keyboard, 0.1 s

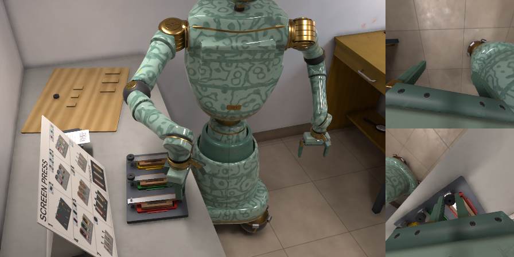R -38 883 814, 0 100 0, -25 0 -97, 25. L 573 1217 1361, 0 100 -1, -100 0 -2, 110. Base. Camera 1744, 0 61 79, 100 0 0

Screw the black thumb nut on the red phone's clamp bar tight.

R> r1 e12 x5
